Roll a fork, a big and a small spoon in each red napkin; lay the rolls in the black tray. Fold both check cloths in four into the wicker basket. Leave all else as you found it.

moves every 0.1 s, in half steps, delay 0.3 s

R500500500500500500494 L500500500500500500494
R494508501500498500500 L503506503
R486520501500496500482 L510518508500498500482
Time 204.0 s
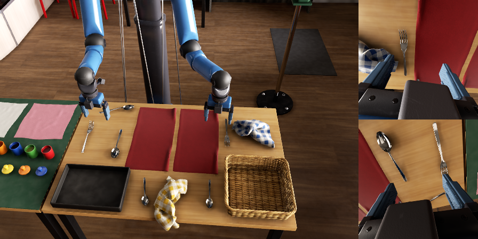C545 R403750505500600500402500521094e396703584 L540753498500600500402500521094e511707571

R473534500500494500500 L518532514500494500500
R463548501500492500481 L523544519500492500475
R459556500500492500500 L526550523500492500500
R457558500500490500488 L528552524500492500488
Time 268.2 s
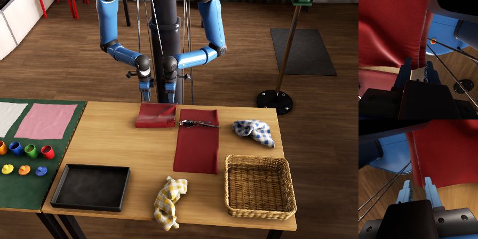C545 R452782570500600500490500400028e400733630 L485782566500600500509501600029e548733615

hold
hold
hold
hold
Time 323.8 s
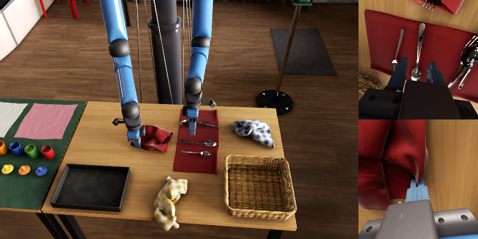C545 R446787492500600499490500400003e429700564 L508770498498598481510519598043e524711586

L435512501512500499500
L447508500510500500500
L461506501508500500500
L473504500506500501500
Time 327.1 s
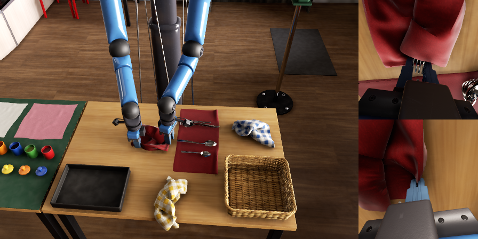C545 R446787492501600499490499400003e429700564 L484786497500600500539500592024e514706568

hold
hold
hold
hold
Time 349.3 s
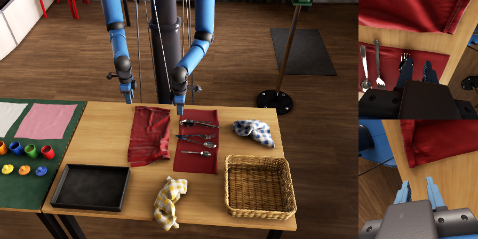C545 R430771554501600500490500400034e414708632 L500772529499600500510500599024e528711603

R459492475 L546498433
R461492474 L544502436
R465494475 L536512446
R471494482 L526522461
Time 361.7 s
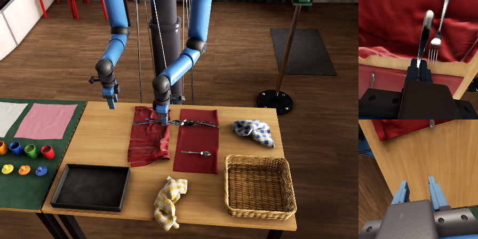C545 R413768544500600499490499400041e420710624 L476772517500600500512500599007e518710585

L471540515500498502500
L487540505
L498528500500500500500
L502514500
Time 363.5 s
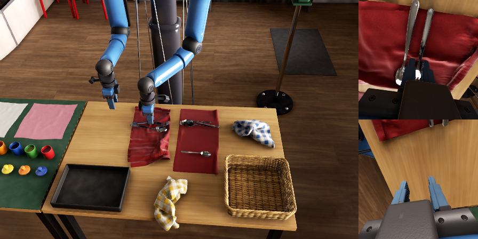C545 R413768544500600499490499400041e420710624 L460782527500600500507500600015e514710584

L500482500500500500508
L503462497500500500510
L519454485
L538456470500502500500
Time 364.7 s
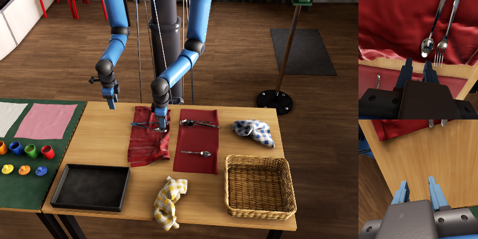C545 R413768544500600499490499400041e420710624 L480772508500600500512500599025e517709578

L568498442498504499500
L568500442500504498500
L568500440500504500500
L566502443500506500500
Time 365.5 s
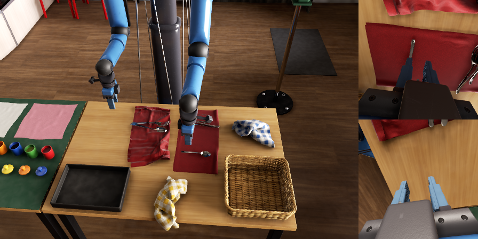C545 R413768544500600499490499400041e420710624 L509772483499600501519499598025e521704561

L500514502
L499504502498500500500
hold
hold
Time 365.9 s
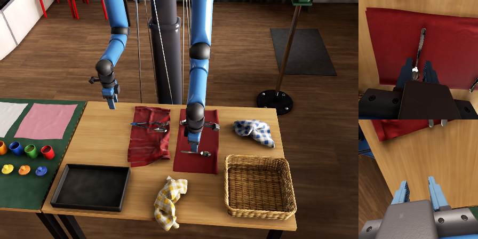C545 R413769544500600499490499400041e420710624 L514779478500600501520499598025e522701555

L500506498
L500512498
L500520500500502500500
L500524500
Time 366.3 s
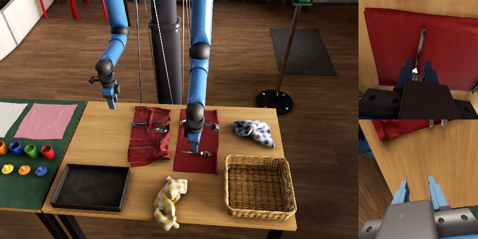C545 R413768544500600499490499400041e420710624 L514779479500600500520500598025e522701556

L500524498500502500500
L498520499
L498514500
L500510500
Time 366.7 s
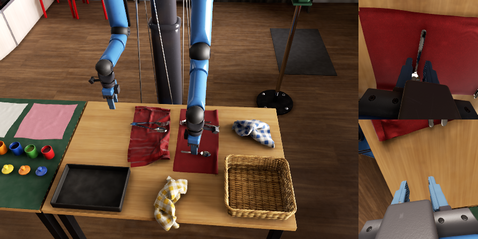C545 R413768544500600499490499400041e420710624 L514784478500600500521500598025e522700553

hold
hold
L500498500500502500475
hold
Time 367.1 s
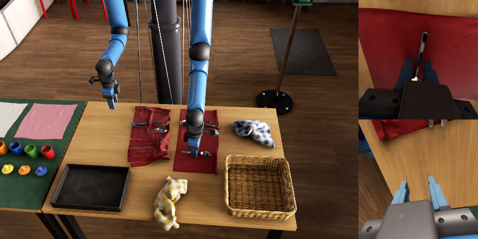C545 R413768544500600499490499400041e420710624 L513787478500600500521500598025e521699552

hold
hold
hold
hold
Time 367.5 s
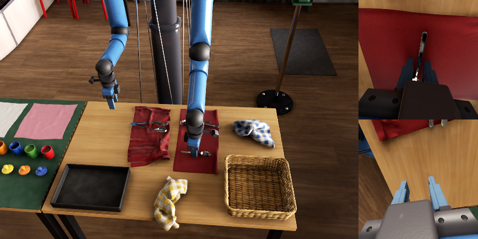C545 R413768544500600499490499400041e420710624 L514787478500600500522500597008e521699552

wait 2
L500480502
L499460504
L493442512500498500500
L480434521
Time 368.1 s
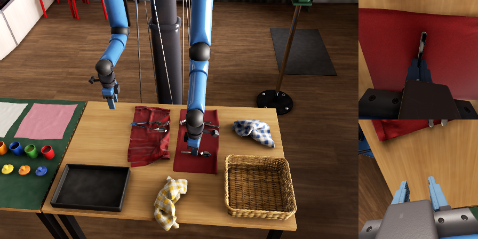C545 R413769544500600499490499400041e420710624 L514785478500600500522500597006e522700553

L460454538500498500500
L440480551500496500500
L434494557502494500500
L432500558
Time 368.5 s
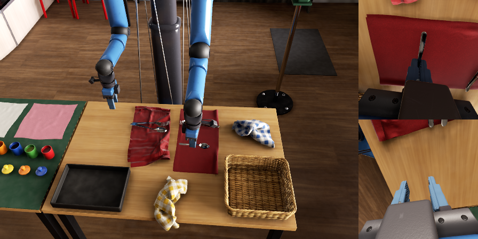C545 R413768544500600499490499400041e420710624 L509773483500600500521500598006e521704562

L432502560500496500500
L434500557500494502500
L434500557500494502500
L434500557
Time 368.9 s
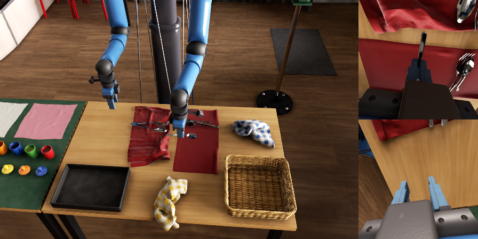C545 R413768544500600499490500400041e420710624 L496772494500600500518500598006e519707570

L434500559500496500500
L434498557500494500500
L434500557502496501500
L434500557502496501500
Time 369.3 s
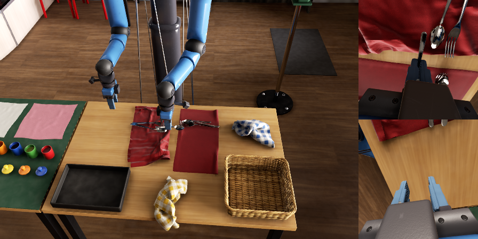C545 R413768544500600499490499400041e420710624 L481772508500600500514500599006e517709579

L434500557500496500500
L433502555500496500500
L436514552500496502500
L445528546500496502500
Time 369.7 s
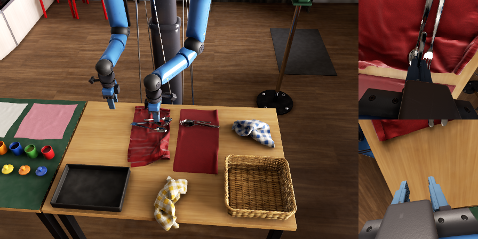C545 R413768544500600499490499400041e420710624 L465772523500600500510500599006e515710585

L466544529
L486552512
L499544502
L502530500
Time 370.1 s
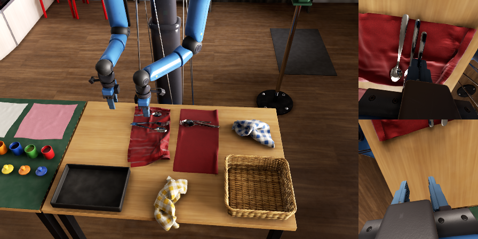C545 R413768544500600499490499400041e420710624 L454779533500600500507500600006e513710586

L502514500
hold
hold
L500498500500500500510
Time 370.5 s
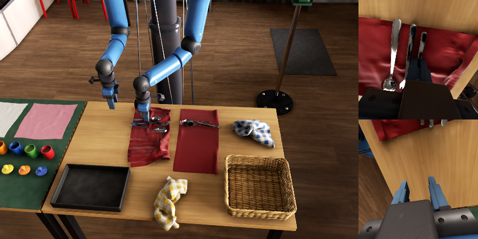C545 R413768544500600499490499400041e420710624 L454786533500600500507500600006e512710585

L500500500500500500509
hold
hold
hold
hold
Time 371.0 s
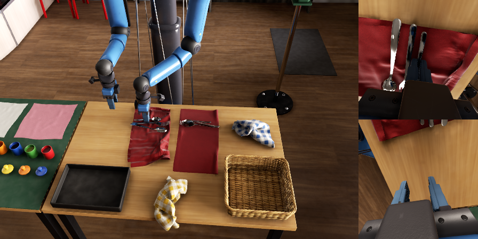C545 R413768544500600499490499400041e420710624 L454786533500600500507500600015e512710585

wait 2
L500490498
L500478498500500500503
L499468496
L500462492500502500504
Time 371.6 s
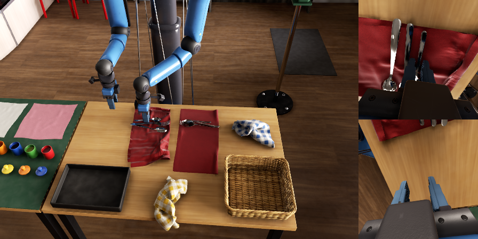C545 R413768544500600499490499400041e420710624 L454786533500600500507500600015e512710585

L505470476500506500500
L510482465500510500500
L513490458500512500500
L513496458500512500500
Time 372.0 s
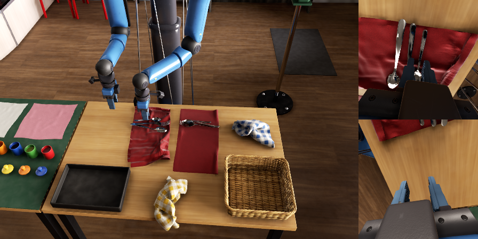C545 R413768544500600499490499400041e420710624 L453778531499600500509500600019e512709584

L512502464500512500503
L508506471500510500500
L505510486
L501510496
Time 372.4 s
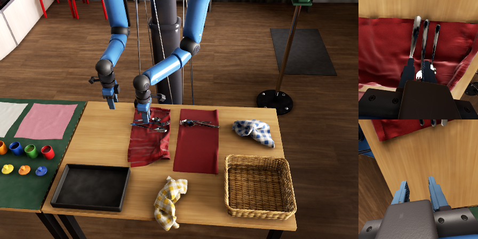C545 R413768544500600499490499400041e420710624 L456777523499600500517500599019e510709581

L500508500
hold
hold
L500508502
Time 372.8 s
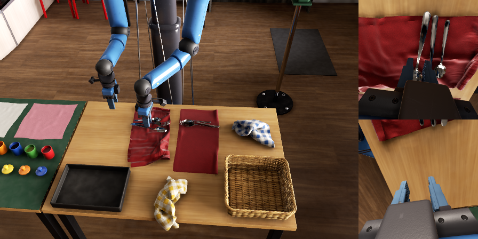C545 R413768544500600499490499400041e420710624 L457779519499600500521500598022e509708578

L500514502
L500518500
L500520500500498500500
L500518502
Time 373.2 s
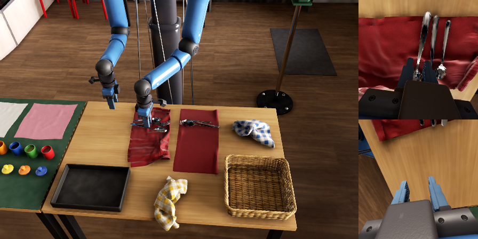C545 R413768544500600499490499400041e420710624 L457780519499600500521500598022e509708578

L500512500
L500506500
hold
hold
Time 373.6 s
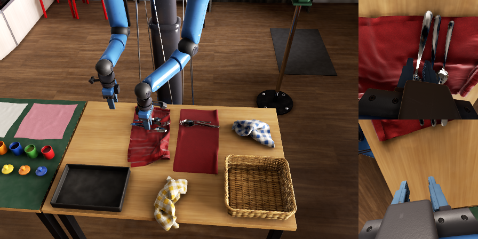C545 R413768544500600499490499400041e420710624 L457784519500600500520500598022e509708578

L500498500500500500479
hold
L500500500
hold
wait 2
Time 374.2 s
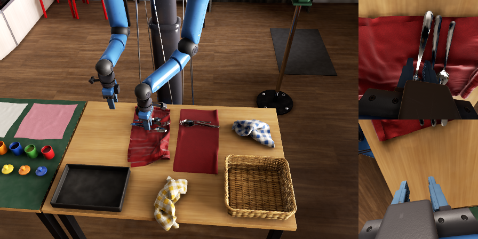C545 R413768544500600499490499400041e420710624 L457785519500600500520500598022e508708577

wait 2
L498500500500500500521
hold
L498502500
L498506500
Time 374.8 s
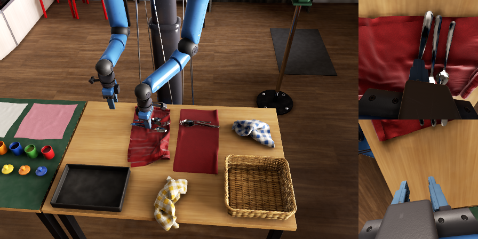C545 R413768544500600499490499400041e420710624 L457785519500600500520500598000e508708577

L498510500
L500508500
L500504500
hold
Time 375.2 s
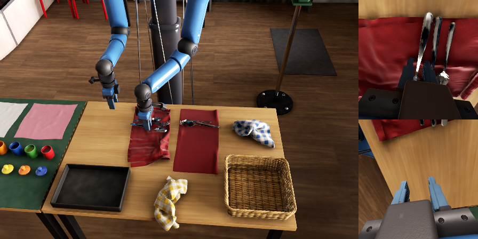C545 R413768544500600499490499400041e420710624 L456786519500600500520500598021e508707577

hold
L500500500500500500490
L500500500500500500490
L500500500500500500490
hold
L500498500500500500495
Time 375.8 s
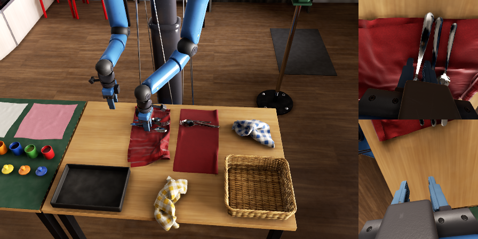C545 R413768544500600499490499400041e420710624 L456787519500600500520500598021e508707577

L500498500500500500494
L500500502500500500494
hold
hold
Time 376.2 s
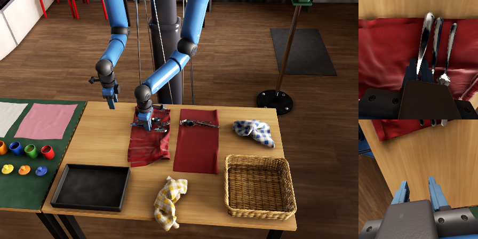C545 R413768544500600499490499400041e420710624 L456787519500600500520500598011e508707577

hold
L500482500
L502464501
L510458506
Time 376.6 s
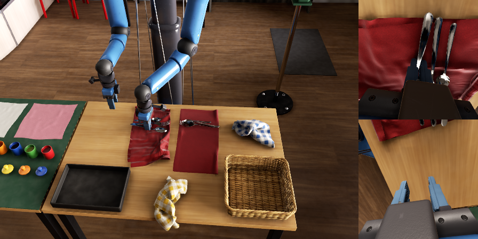C545 R413768544500600499490499400041e420710624 L456787520500600500520500598007e508707577

L515462513500496500500
L511476510500480500500
L503492503500458500500
L500500500500438498500
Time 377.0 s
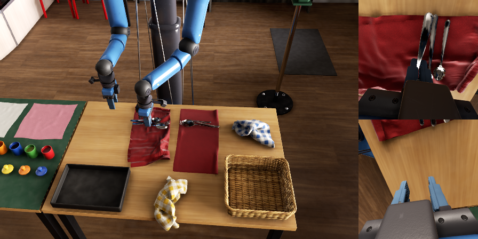C545 R413769544500600499490499400041e420710624 L458780520500600500520500598007e510708579

L500500500500426498500
L500500500500414500500
L500500500500406500500
L500500500502404500500
